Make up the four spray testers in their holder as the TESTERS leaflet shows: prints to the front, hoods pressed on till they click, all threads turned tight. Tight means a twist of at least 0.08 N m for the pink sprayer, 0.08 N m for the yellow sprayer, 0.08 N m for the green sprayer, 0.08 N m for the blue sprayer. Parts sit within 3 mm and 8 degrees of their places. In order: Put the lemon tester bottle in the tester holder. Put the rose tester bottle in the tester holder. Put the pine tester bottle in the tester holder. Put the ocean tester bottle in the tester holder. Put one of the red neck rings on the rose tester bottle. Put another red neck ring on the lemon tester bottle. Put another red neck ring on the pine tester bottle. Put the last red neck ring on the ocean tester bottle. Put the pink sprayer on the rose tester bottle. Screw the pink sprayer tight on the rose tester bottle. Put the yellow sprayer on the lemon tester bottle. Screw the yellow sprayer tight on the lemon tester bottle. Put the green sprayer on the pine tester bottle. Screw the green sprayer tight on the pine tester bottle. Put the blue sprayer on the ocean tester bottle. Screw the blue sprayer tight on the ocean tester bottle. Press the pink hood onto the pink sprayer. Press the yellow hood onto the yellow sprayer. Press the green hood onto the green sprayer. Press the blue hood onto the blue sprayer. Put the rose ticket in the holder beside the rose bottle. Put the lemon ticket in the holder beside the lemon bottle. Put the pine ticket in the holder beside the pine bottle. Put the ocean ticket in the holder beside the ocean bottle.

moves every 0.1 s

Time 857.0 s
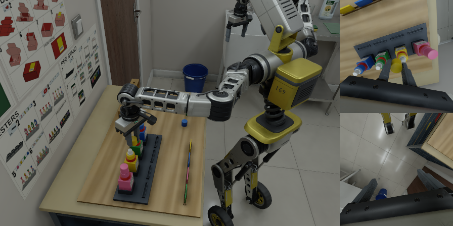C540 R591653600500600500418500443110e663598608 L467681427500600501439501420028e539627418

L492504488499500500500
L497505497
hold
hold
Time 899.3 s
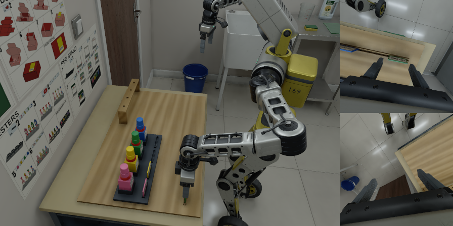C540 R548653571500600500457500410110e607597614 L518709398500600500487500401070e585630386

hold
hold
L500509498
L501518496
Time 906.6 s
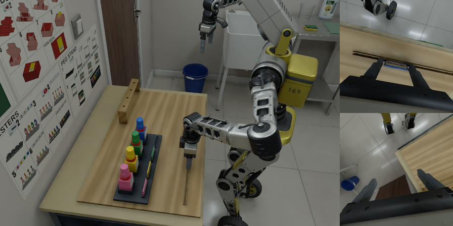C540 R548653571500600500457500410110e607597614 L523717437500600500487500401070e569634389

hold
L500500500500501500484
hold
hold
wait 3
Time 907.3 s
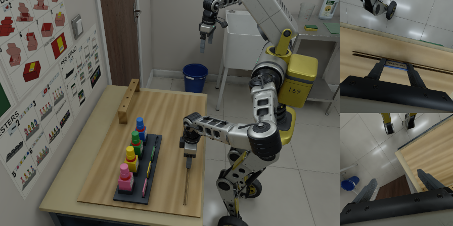C540 R548653571500600500457500410110e607597614 L523717437500600500486500401059e569634389

L498485502500500500490
L492470506
L476469516
L461476527
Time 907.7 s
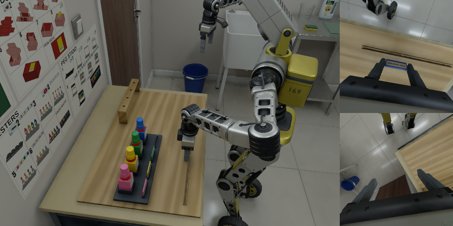C540 R549653571500600500457500410110e607597614 L519708440499600500487500401059e567635389

L452486533
L449495535
L451503535
L455508532
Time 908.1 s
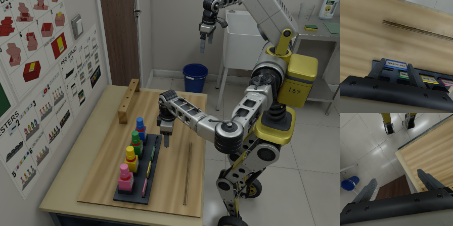C540 R548653571500600500457500410110e607597614 L498704456500600500486500401059e544644401

L465511523e469511526
L477512515e481506518
L489510507e492503508
L497508501
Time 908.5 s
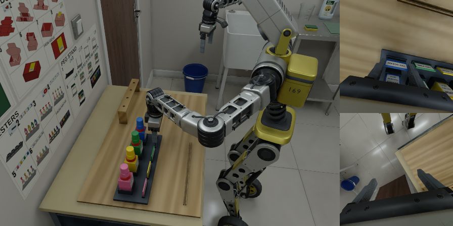C540 R548653571500600500457500410110e607597614 L488709464500600500486500401059e535648410

hold
hold
hold
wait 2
L501501500
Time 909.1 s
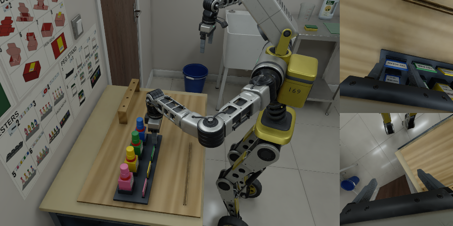C540 R548653571500600500457500410110e607598614 L488710464500600500486500401059e535648409

L501503500
L501505500
L501505500
L501504500
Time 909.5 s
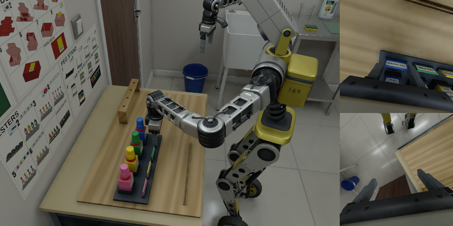C540 R548653571500600500457500410110e607598614 L488712463500600500487500401059e535648409

L500504500
L500504500
L500505500
L500504500
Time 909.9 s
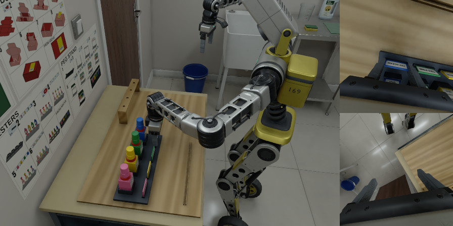C540 R548653571500600500457500410110e607598614 L488714463500600500487500401059e535649410

hold
hold
L500501500500500500511
hold
hold
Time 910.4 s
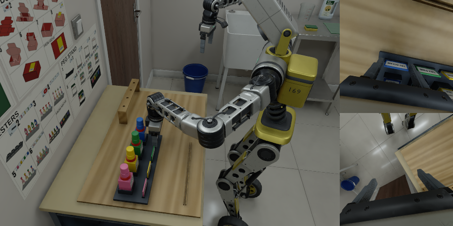C540 R548653571500600500457500410110e607598614 L488714464499600500487500401070e535649410

hold
L500497500
L501485500
L503470500
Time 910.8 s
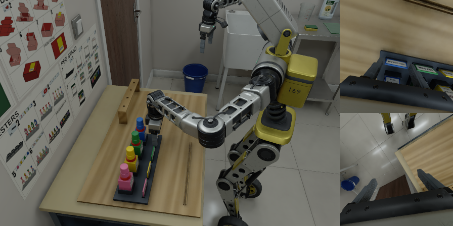C540 R548653571500600500457500410110e607598614 L488710463499600500486500401070e535648409

L514458499
L524452498
L529451497
L530454496500500499500
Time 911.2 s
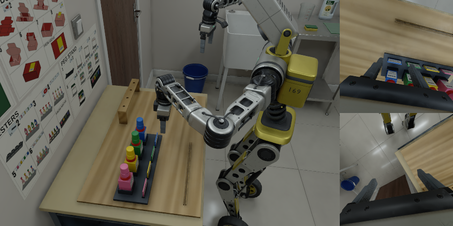C540 R548653571500600500457500410110e607598614 L498689462499600500486500401070e540643404

L526462497
L519472498
L510485499
hold
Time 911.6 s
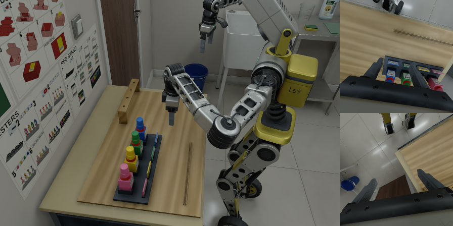C540 R548653571500600500457500410110e607598614 L505679461500600500486500401070e543641402

hold
hold
hold
hold
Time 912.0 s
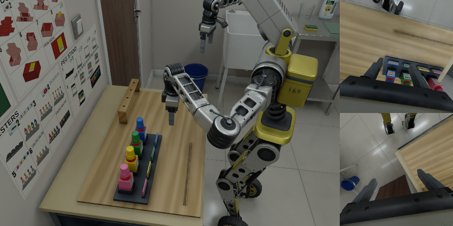C540 R548653571500600500457500410110e607598614 L505679461500600500486500401070e543641402

L500500500
hold
hold
hold
